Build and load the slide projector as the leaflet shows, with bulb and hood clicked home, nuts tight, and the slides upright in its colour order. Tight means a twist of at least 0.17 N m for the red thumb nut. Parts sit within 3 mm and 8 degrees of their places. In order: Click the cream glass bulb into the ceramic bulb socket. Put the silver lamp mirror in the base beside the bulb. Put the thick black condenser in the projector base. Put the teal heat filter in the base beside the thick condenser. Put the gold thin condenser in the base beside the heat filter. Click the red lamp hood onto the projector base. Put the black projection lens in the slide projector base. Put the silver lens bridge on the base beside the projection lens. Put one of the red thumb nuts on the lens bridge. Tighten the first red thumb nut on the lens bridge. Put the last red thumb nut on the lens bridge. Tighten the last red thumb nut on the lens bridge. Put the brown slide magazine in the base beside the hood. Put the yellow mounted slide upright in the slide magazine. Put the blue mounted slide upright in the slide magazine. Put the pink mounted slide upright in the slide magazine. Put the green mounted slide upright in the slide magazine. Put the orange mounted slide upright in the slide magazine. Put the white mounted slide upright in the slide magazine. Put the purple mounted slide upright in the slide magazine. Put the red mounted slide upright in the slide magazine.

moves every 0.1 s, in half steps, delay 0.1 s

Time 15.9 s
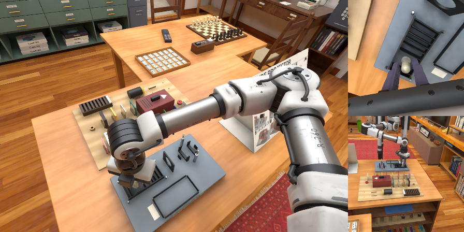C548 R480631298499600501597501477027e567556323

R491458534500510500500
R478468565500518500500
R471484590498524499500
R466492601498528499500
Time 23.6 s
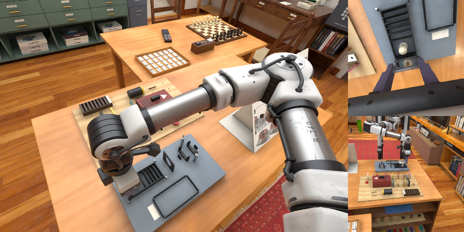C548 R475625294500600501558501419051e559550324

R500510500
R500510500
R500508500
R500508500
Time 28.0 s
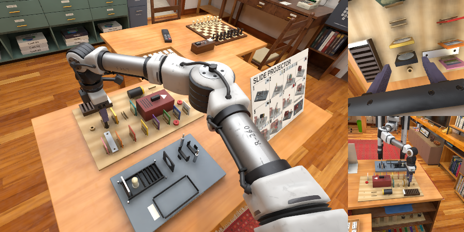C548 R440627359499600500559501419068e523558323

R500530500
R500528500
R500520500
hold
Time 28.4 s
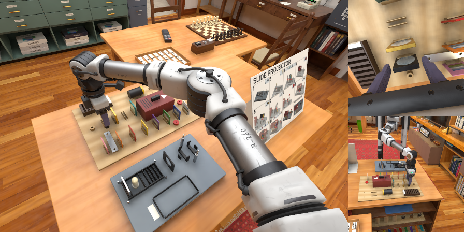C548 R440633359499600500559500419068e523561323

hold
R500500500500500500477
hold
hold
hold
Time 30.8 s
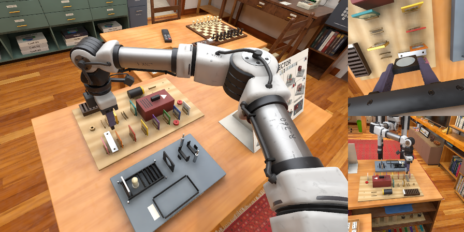C548 R454614342499600501559502419051e544549325

R572498412
R571500413
R571502413497502500500
R568504416
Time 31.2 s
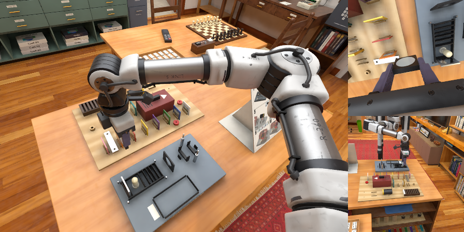C548 R470613323499600501559501419051e561546324

R562508424500500500500
R552516434
R536526452
R524534468
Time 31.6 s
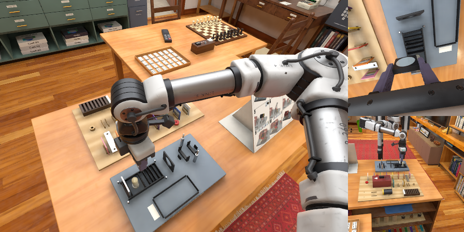C548 R483615307499600502558502419051e573545320

R513532485
R504526495
R500514500
hold
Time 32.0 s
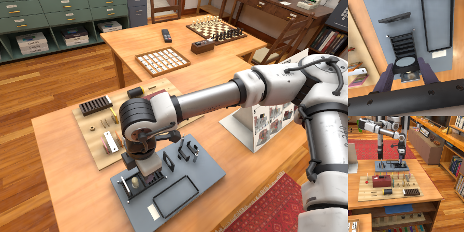C548 R486622303499600501558501419051e575548320

hold
R500500500
R499504502
R500508503500500497500
R502510501
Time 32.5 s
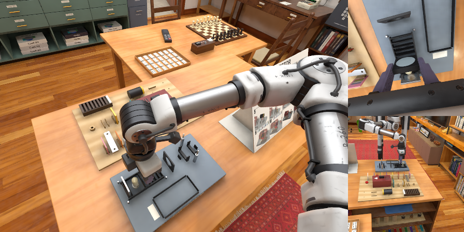C548 R486623303499600501558501419051e574548320

R500510500
R500510500
R500512500
R500512500
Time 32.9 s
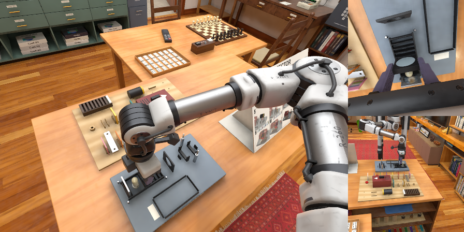C548 R486625303500600501558501419051e573549321

R502510501
R502510501
R502510501e497516500
R500512500e499516502
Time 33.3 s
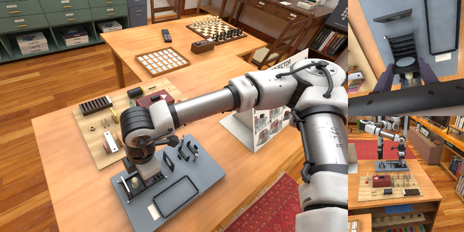C548 R486628303500600501559501419051e573551321

R501510498e494506501
hold
R502502501498500499514
R502502501498500499511
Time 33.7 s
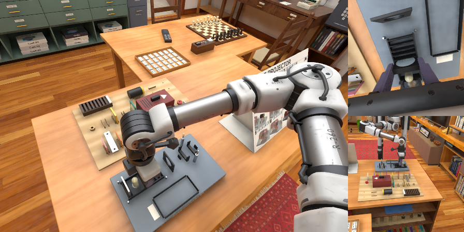C548 R486630303500600501558501419051e573553321

hold
hold
hold
hold
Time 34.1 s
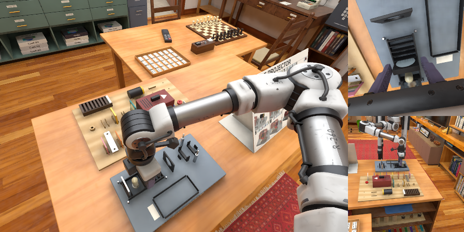C548 R487630303501600500558500419065e573553321

hold
hold
R500486500
R499472502500500500506
R497458510
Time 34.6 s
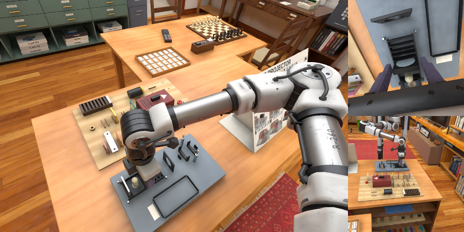C548 R487629303501600500558500419062e573552321

R493452525
R487460551
R479474576
R474488592
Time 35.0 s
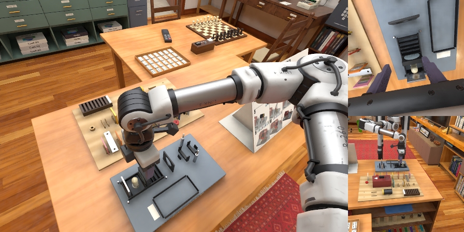C548 R485620309501600500559500419068e574547320

R471496598
R471498598
R471500598502500501500
R471500598
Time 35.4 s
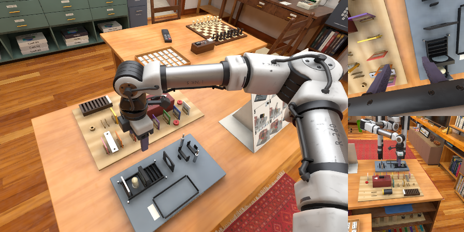C548 R479618329501600500558499419068e569548322

R473500599
R473500599
R471500598
R471500595
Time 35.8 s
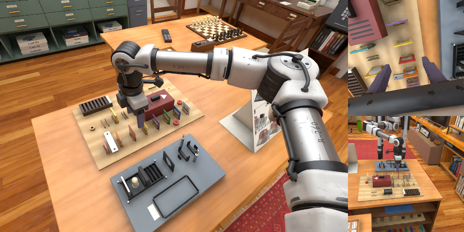C548 R473617351500600500558500419068e560550324

R474504592
R477510582
R480518569
R485526547
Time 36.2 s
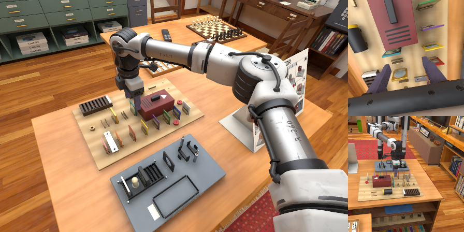C548 R468618370500600499558499419068e546553325

R490534528
R497532513
R499524504
R500512500
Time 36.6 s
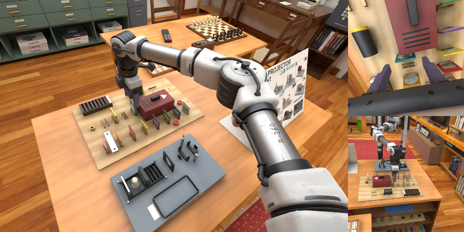C548 R466624377500600500558500419068e540557325

hold
R500500500
hold
R500502500
R497510500
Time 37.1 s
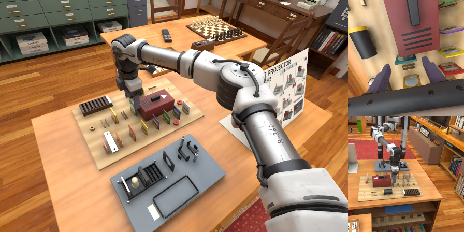C548 R466626377500600500558500419068e540558325

R497520500
R497526500
R500526500
R500522500
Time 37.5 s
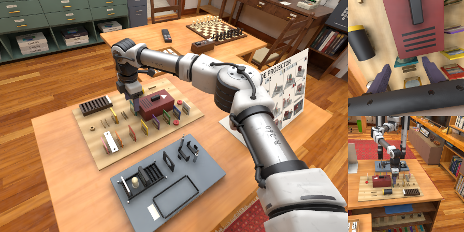C548 R465630378500600500558500419068e539560325

R500516500
R500508500
hold
R500500500500498500476
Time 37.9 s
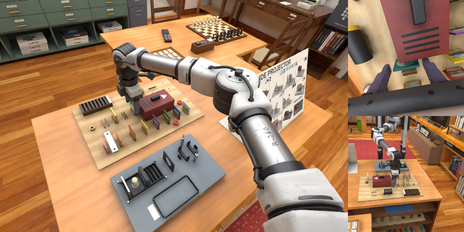C548 R465633378500600500558500419068e539561325

hold
hold
hold
hold
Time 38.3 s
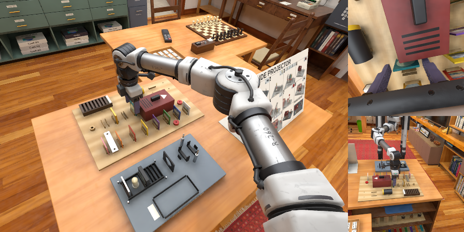C548 R465633378500600500559500419059e539561325

hold
hold
hold
R500486500500500500491
R500472497
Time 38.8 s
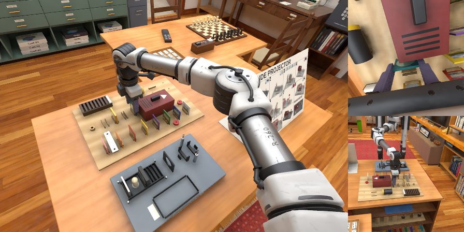C548 R465633378500600500559500419051e539561325

R502456488
R503450474
R508452449500502500500
R510458425
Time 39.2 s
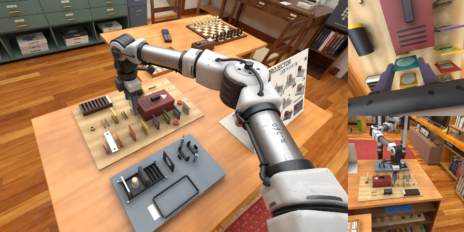C548 R466623373500600501559501419051e542557326

R512470409
R516480402
R520488400e551490495
R524492401
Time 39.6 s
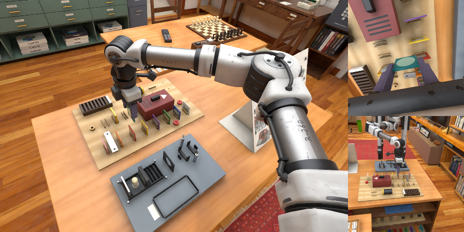C548 R469617354500600501559501419051e553550325

R533494403
R542494405
R545494407
R546496409
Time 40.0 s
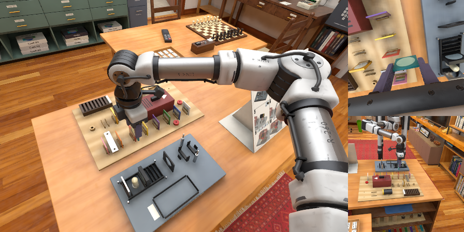C548 R476616333500600501559501419051e565548323

R548496413499500502500
R549498418
R543504429
R537514439
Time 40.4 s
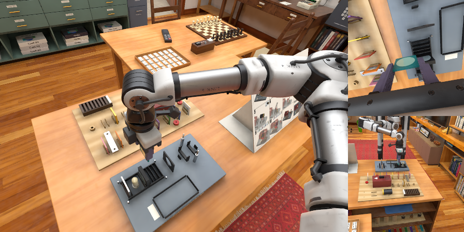C548 R487615315499600501559502419051e576545319

R525524456
R516532474
R507530488
R503522497
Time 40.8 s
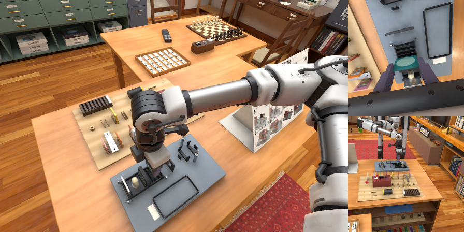C548 R491621307499600501559501419051e580547318

R500512500
hold
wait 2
R499502502
R497506500498500499500
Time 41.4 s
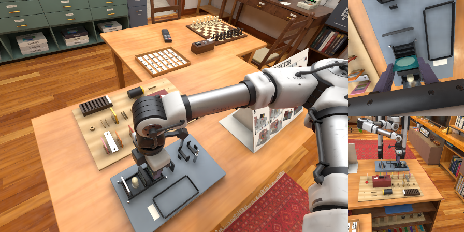C548 R492623306499600501559501419051e580548318

R498510499
R498510499
R500510500
R500510500
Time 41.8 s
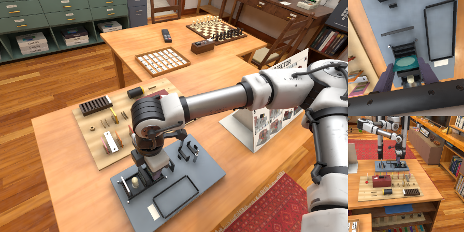C548 R491625306500600500559500419051e580549318

R500512500
R500512500
R500510500
R500510500e502510501
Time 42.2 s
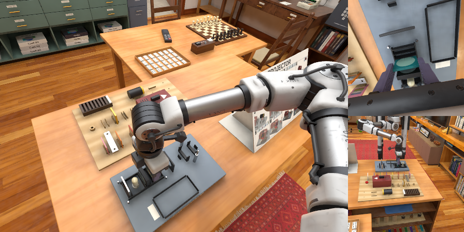C548 R491628306500600500559500419051e579550319

R500508500e497512500
hold
R500500500500500500514
R500500500500500500511
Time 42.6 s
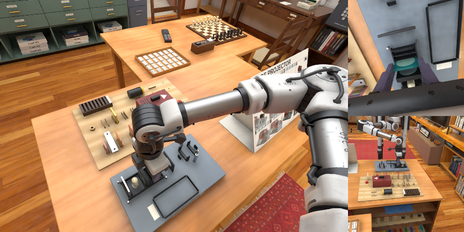C548 R491629306500600500559500419051e579552319

hold
hold
hold
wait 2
R500486500
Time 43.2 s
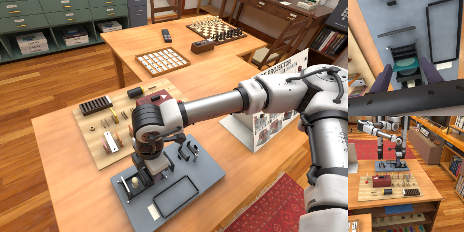C548 R491629307500600500559500419062e579552319

R499470502500500500506
R493456512
R484450526
R464462551
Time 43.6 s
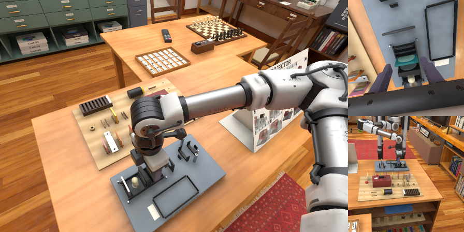C548 R491623307500600500558500419068e579549318

R446478572
R437490583
R436494587
R436498587
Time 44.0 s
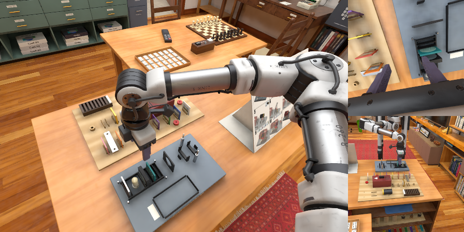C548 R480617321500600500558500419068e570547321

R436500587
R436500587502498501500
R436500587
R436500587
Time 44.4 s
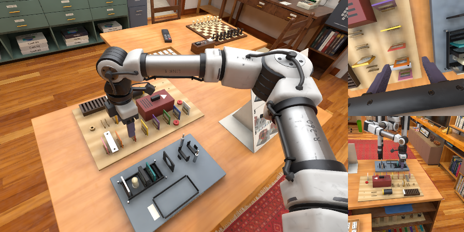C548 R466616340500600499559499419068e556549325

R439502584
R446508575
R455516564
R466526547
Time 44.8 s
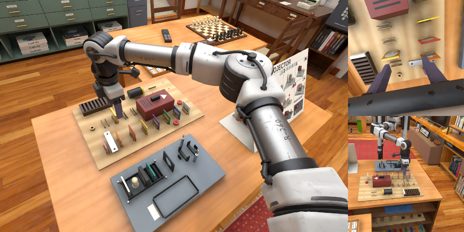C548 R454617358500600499559499419068e538552325

R479534529
R490534515
R498526506
R500514500
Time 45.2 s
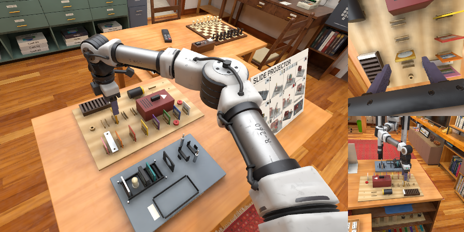C548 R448623365499600499559500419068e529556324

hold
hold
R500512500
R500524500
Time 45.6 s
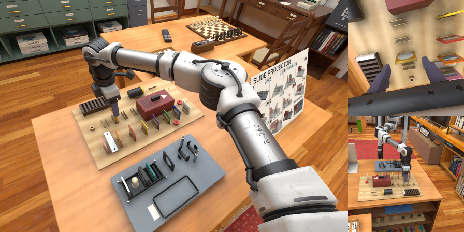C548 R448625365499600500559500419068e529557324

R500532500
R499532502501502498500
R500526500
R500520500500500500500
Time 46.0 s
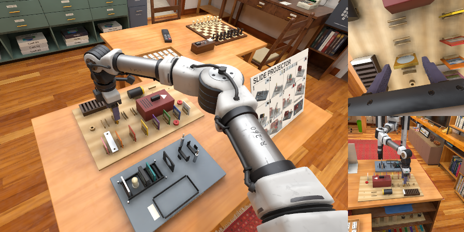C548 R448631365500600500559500419068e529560324

hold
R500502500
R500500500500500500476
R500500500
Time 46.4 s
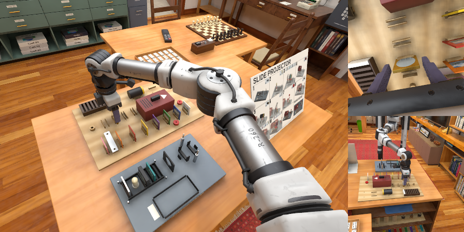C548 R448633365500600500559500419068e528562324

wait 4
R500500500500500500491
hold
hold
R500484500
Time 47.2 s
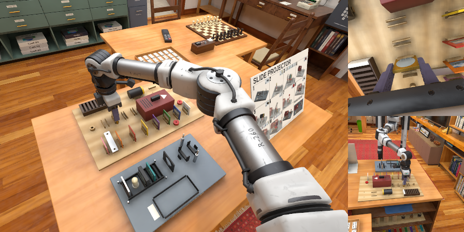C548 R448634365500600500559500419051e528562324

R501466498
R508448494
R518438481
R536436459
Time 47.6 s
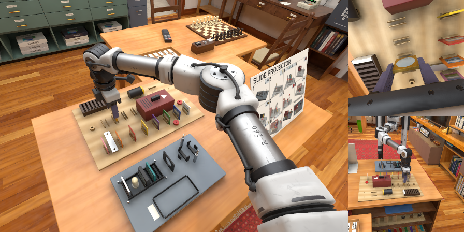C548 R449627365500600500559500419051e530558324

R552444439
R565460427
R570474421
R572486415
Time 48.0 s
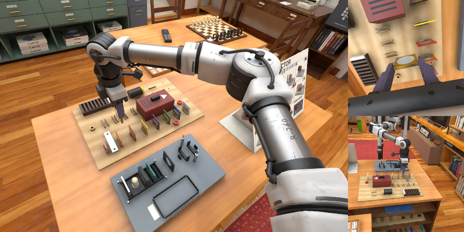C548 R459615353499600501559501419051e546550325

R574494413497502500500e590492488
R574500413e584500486
R572502415e579498482
R571504416e575494478
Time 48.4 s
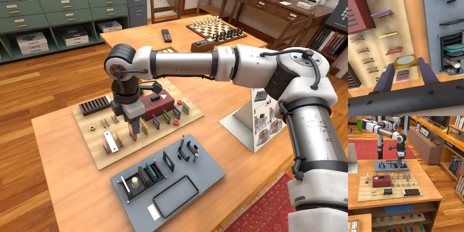C548 R475613334499600501558501419051e565547323

R570506418e571494476
R564510425e561492475
R555516436e552498478
R538526454
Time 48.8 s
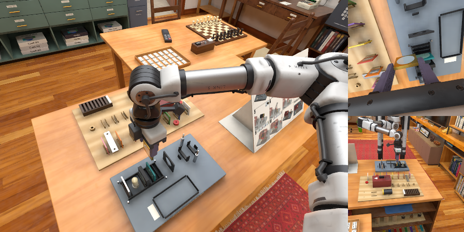C548 R490615317499600501558501419051e581545317

R524534471
R511534486
R504526495
R498514499
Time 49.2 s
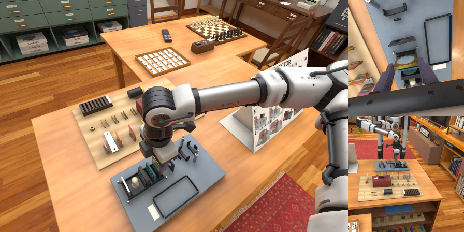C548 R496621310500600500558500419051e586547315

hold
R500500500
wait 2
R500498500
R502494501
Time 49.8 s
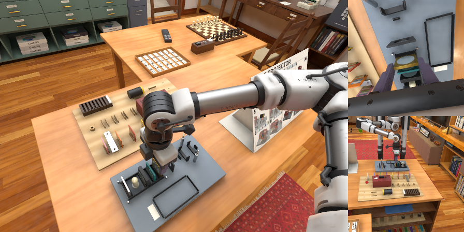C548 R496623310500600500558500419051e585548316

R503494500
R503496500
R500500500
R500506500
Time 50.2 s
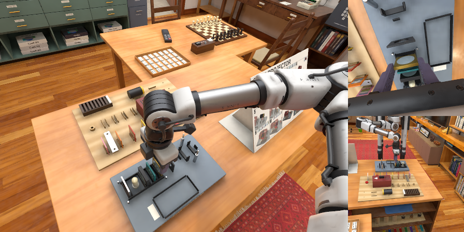C548 R496622310500600500558500419051e586548315

R500510500
R500510500
R502512501
R502510501
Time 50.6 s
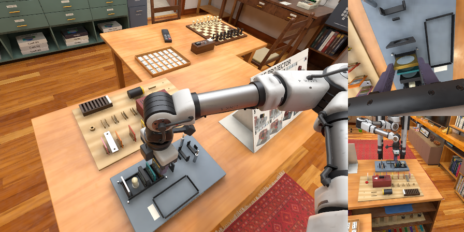C548 R496624310500600500558500419051e586549315

R500510500
R500510500
R502510501
R502510501
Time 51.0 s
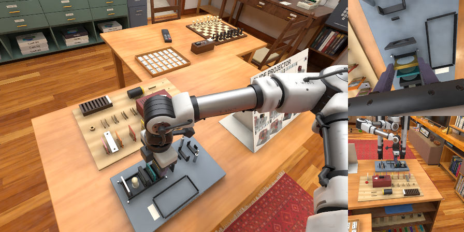C548 R496626310500600500558500419051e585550316

hold
R500500500500500500500
hold
hold
